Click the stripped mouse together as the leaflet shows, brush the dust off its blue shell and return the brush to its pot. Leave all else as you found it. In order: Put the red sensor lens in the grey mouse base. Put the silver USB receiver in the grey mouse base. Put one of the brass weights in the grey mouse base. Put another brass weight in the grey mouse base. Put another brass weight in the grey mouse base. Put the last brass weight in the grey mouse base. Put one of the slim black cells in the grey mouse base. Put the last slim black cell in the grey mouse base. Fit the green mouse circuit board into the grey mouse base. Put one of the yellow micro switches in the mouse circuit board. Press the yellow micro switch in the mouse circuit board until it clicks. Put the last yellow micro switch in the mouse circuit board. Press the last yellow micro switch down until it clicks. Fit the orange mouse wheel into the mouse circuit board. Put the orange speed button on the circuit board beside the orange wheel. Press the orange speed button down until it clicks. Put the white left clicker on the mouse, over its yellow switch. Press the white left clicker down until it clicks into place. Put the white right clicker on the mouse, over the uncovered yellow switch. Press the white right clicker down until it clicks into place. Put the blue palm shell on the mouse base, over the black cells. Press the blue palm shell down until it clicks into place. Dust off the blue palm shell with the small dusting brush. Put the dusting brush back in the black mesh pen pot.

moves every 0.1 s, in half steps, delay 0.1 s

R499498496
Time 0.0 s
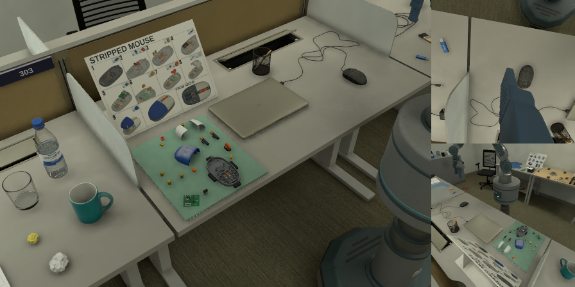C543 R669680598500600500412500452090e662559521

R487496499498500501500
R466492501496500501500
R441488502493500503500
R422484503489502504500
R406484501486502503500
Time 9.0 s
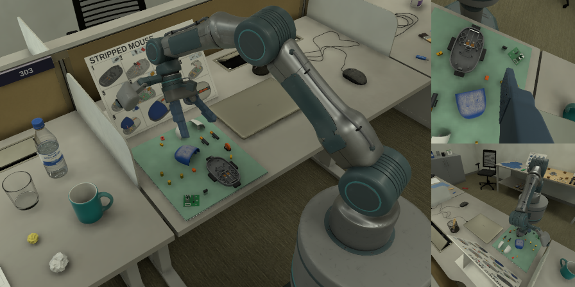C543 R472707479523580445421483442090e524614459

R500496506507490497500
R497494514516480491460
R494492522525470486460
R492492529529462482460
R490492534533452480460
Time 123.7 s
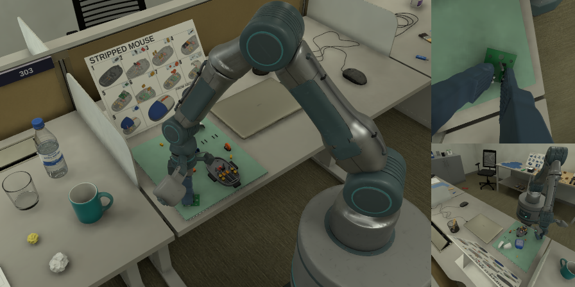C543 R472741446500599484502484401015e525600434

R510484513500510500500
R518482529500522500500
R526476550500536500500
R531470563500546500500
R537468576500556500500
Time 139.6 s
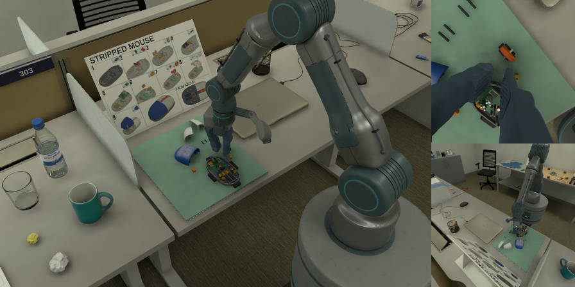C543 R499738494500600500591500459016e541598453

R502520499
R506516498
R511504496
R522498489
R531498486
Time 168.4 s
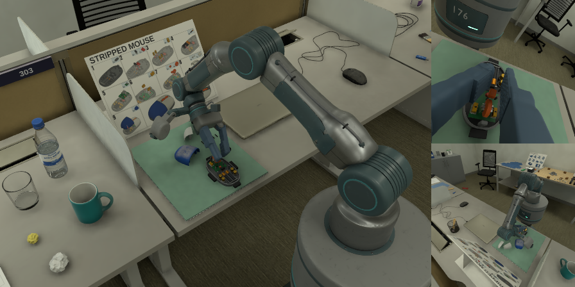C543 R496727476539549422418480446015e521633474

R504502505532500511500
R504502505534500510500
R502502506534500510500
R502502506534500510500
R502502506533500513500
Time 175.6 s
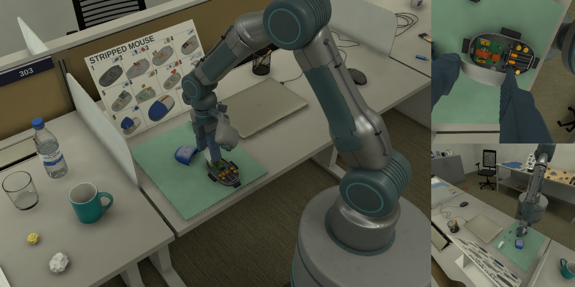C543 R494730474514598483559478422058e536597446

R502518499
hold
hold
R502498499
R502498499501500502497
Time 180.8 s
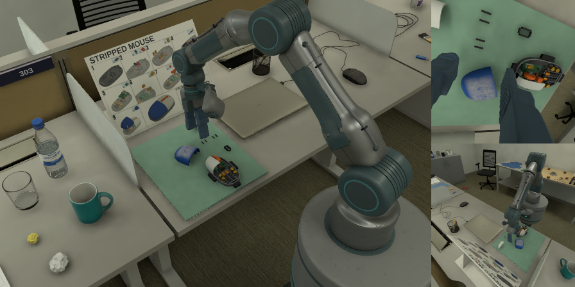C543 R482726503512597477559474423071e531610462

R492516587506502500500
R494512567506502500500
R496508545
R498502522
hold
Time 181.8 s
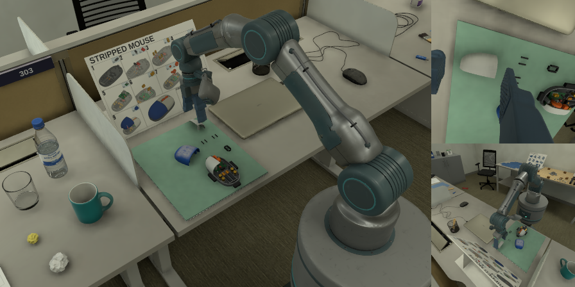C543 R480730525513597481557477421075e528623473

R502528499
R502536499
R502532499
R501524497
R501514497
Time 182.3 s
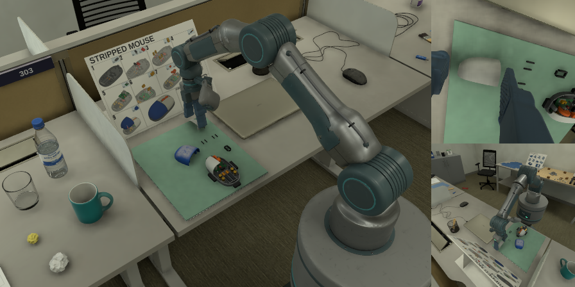C543 R480737525513597481557477421071e527626475

R500504500
R501500502
R501498502
hold
hold
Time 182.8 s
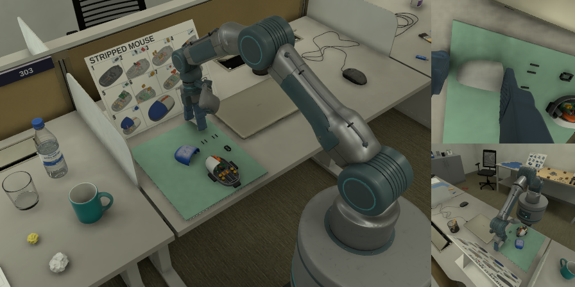C543 R480739525513597481557477421071e526628475

R502498499501500502486
hold
hold
hold
hold
hold
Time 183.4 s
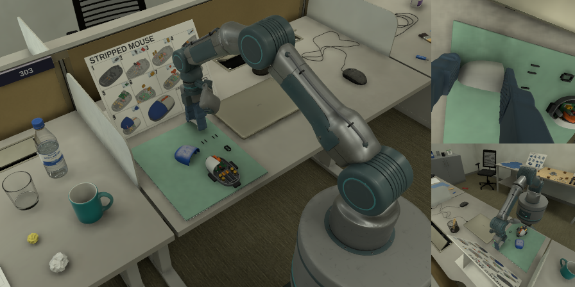C543 R480740525512597481557478421059e526628475

R502492499
R503486497
R509482484
R515480466
R524474447
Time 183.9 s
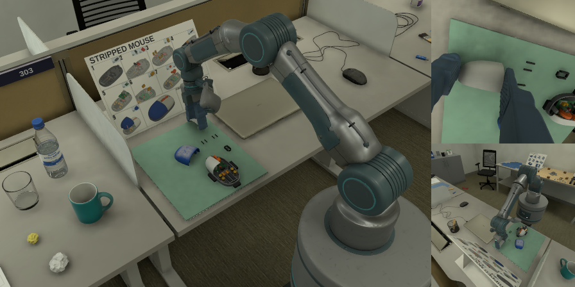C543 R481737523512597481557478421058e527626474

R532468434501500502500
R539464420
R544462411499502503500
R547466406
R548470404501502502500
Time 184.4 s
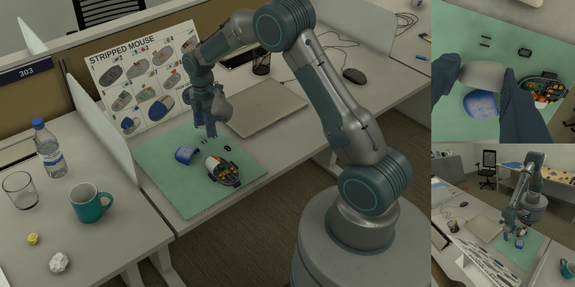C543 R490729504510598482557480420058e534608463

R546476404
R545484407
R537508425
R526532447500502500500
R515540473
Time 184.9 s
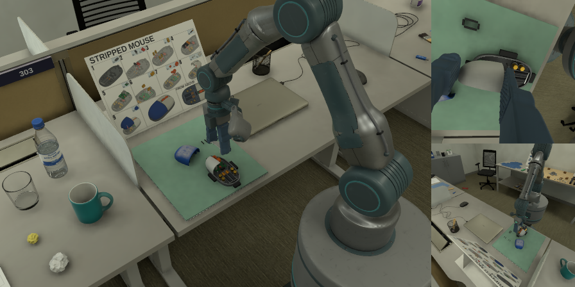C543 R500727481509598483556481420058e543595448

R506534489
R501518497
R502506499
hold
hold
R502498499497498499497
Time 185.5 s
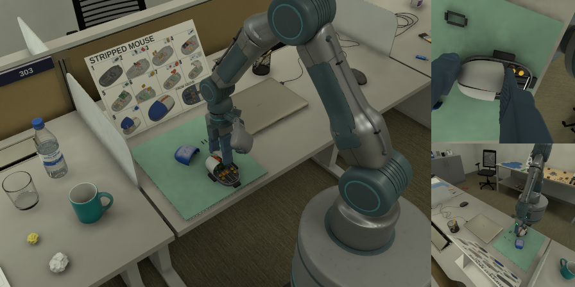C543 R501734479509598483556481419059e540596449

R503500501497496499500
R503504501
R502506499
hold
hold
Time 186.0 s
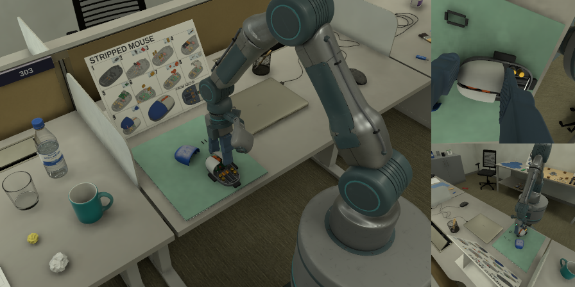C543 R501735479510598482557480420059e539597450

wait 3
R502500499
R502502499497500499500
R502504499
R502504499498500501510
R502502499498500501508
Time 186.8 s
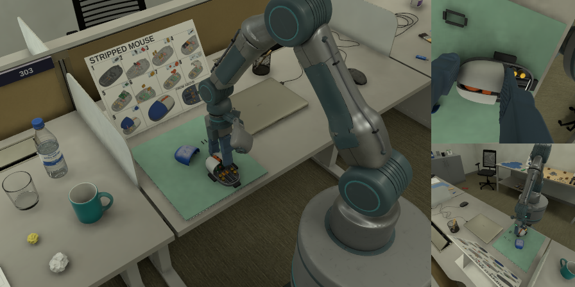C543 R501736479511598481557478421059e539598451

R502498499500500500500
R502498499
hold
R501494497
R503490497
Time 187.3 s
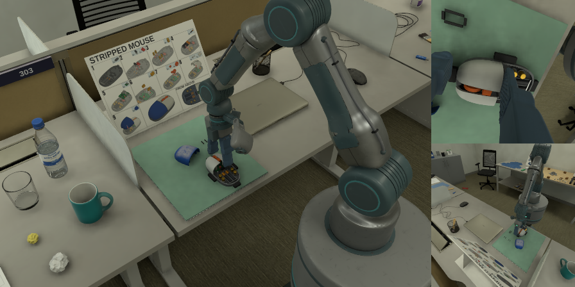C543 R501736479511598481557478421067e538598451

R503482497
R504474499
R502470499
R501472502500500500460
R498486518500500496460
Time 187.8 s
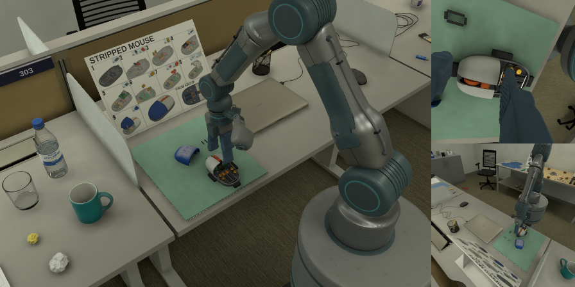C543 R502732479510598481557478421067e541596449

R494502535500500489460
R494510543499500486460
R493510542499498487474
R497508525
R501508508
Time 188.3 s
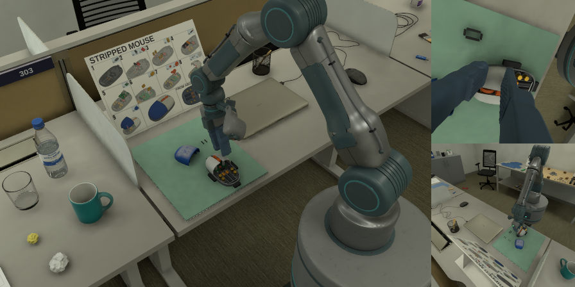C543 R500732487519596480555473421015e537601454

R502510499
R502512499500500500500
R502516499
R502518499
hold
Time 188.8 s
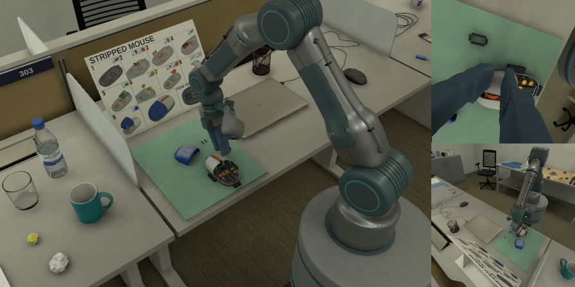C543 R500734488520596480555472422015e535603456

R502516499
hold
hold
R502504499
R499490498504502499540
R492476497506510500540
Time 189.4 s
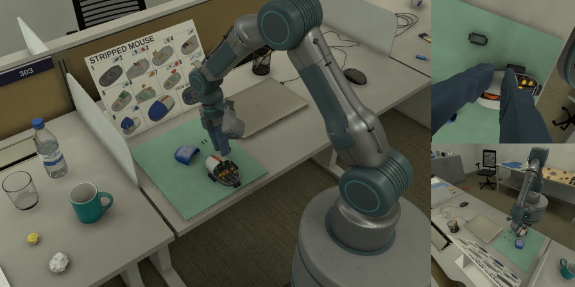C543 R500733488519596479555472422015e535603456

R481466495507520502540
R464470495510536503540
R448482493512550504540
R434492492512560504528
R427500490513566506500
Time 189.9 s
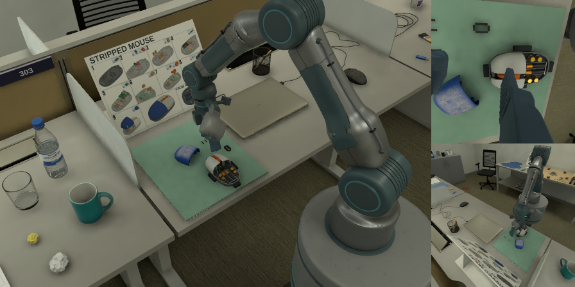C543 R491728487513598482529479407083e536601452

R425506491509570507500
R427510490508570510500
R435512494506566509500
R443514492504556509500
R457512495503542507500
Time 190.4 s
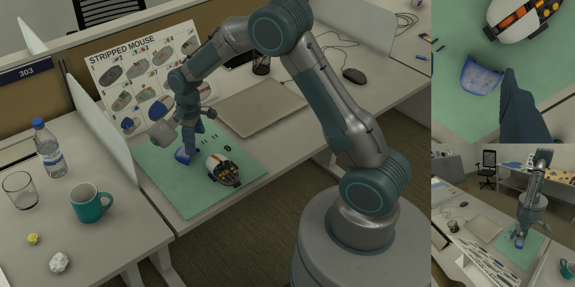C543 R470731486498599487466487407086e529604451

R471508497502528506500
R486502497500514504500
hold
hold
hold
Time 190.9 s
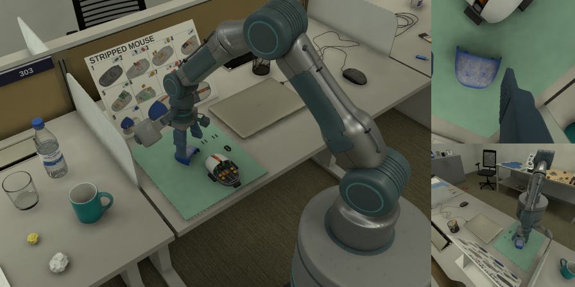C543 R466732485494599488454486412086e528605451

hold
R502512499
R502526499
R502534499
R502532499
R502524499
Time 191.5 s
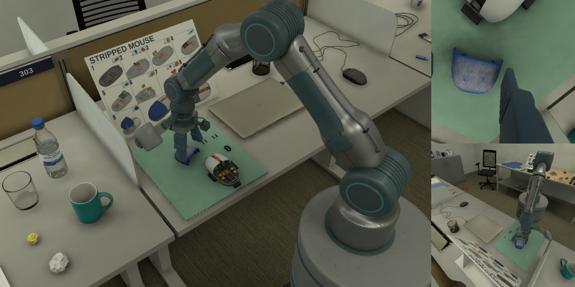C543 R466738485494599487454486412086e526608452

R503514501
R505504502
hold
R503498503
hold
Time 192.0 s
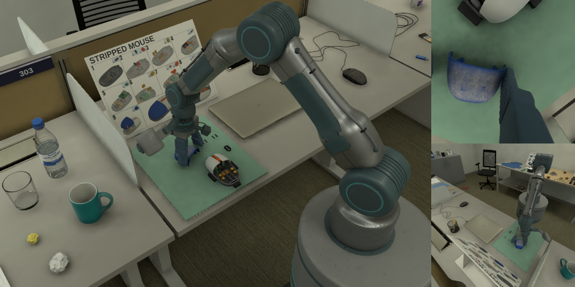C543 R466741485493599488455486412086e525609453

R503498501500500500482
R502496499
hold
hold
hold
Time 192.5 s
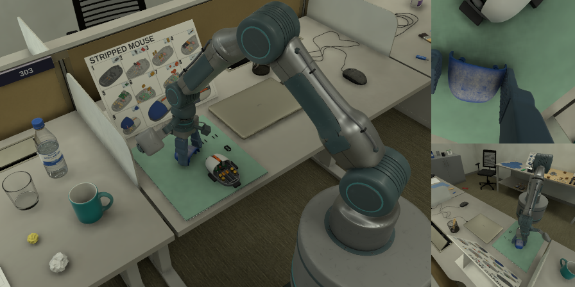C543 R466741486493599488454486412070e525609453

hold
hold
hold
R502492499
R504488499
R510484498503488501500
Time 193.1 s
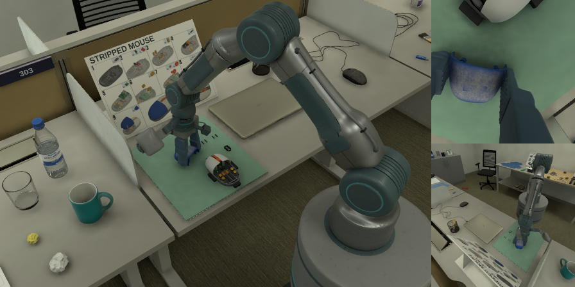C543 R466741486494599488454486412069e525609453

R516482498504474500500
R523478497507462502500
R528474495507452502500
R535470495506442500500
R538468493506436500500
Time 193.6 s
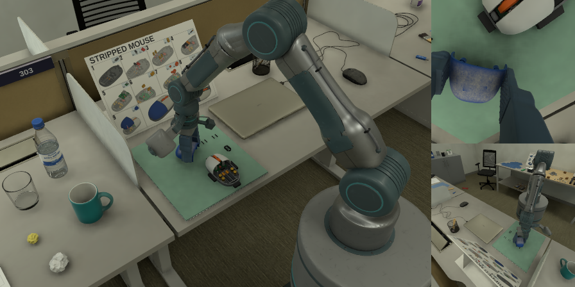C543 R470736485495599491479490403069e528605451

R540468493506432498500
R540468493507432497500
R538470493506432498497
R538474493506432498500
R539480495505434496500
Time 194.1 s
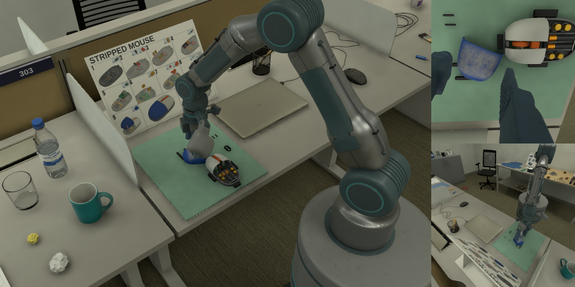C543 R480729483500600496539496408068e535597445

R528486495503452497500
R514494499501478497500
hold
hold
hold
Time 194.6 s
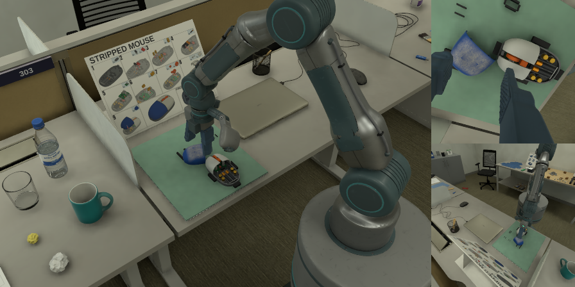C543 R485726483503600499568497427067e539595443

R500496506500510500460
R500496515501520502460
R498496527501534502460
R496496534503544501465
R495500541503552501500
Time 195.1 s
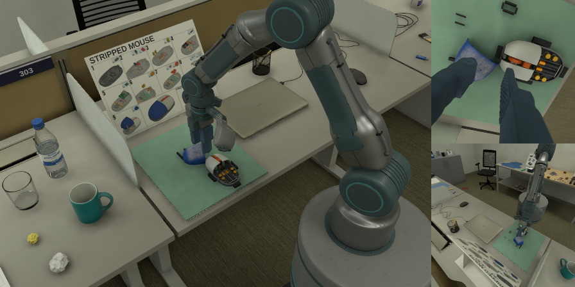C543 R485726486502600498557497418027e538595444

R495502543503558501500
R494504543501560502500
R494506543501560502500
R494512545501558502500
R494516545503558501500
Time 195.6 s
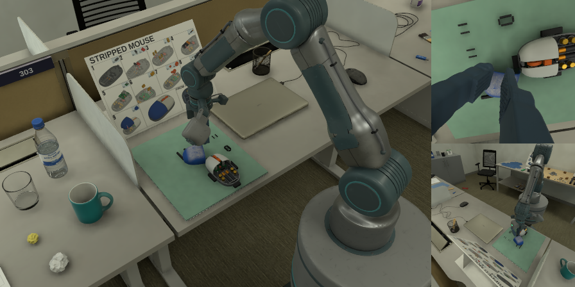C543 R483727497501600498509498400016e536599451

R495516541503554501500
R496514534503546501500
R497510525503534503500
R498508518501524502500
R501502508501512502500
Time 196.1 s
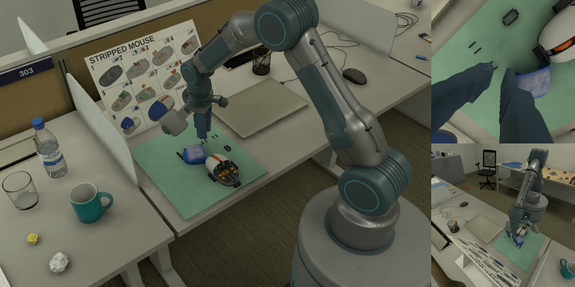C543 R482732507500600499464499407016e534605457

R501498502
hold
hold
R502510499
R502522499
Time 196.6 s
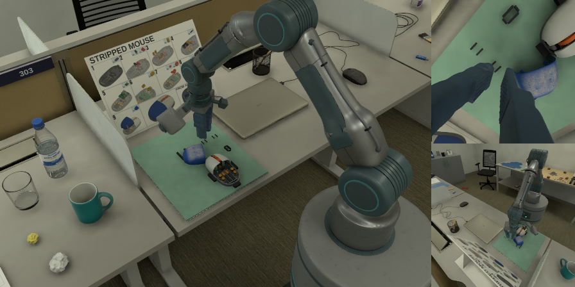C543 R481732508500600499459499409016e534605458

R501530497
R499526498
R498514494
R497504488
R494498479
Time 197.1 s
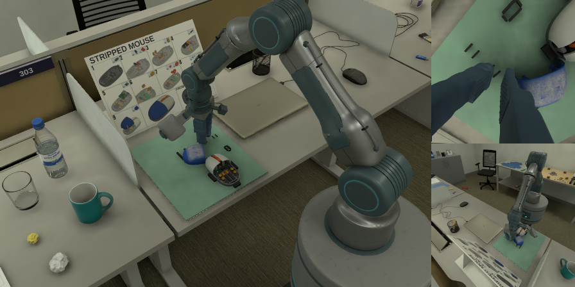C543 R481739508500600499459499409016e532608460

R491498471
R489498468
R489496468
R487496468
R489498468
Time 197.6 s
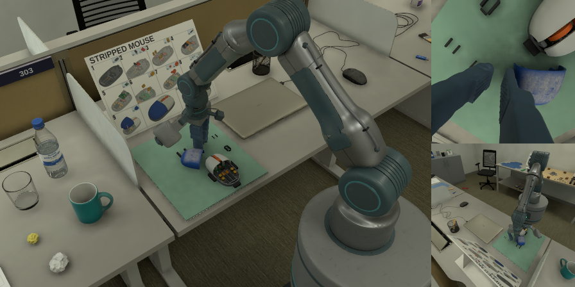C543 R478739501500600500459500409016e530607456

R489498466
R489496466
R487498467
R487498468
R489498468
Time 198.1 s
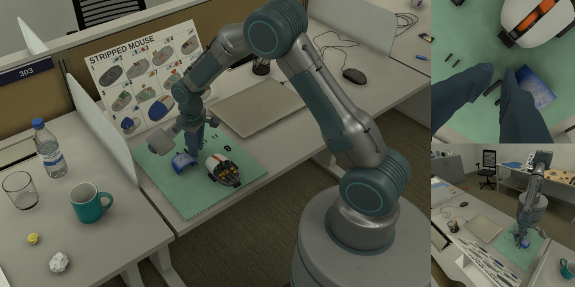C543 R474739492500600500459500409016e528606452

R489498468
R489498468
R488496470
R494496481
hold
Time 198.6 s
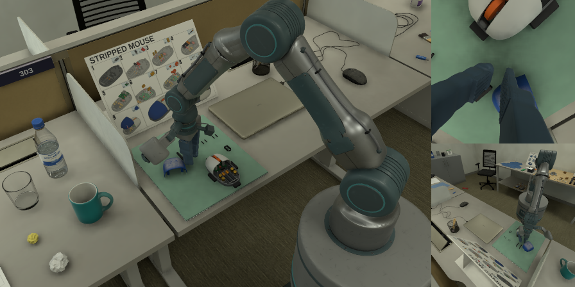C543 R471739484500600500459500409016e526605448

hold
hold
R503494501
R503488503
R503476501500498500500
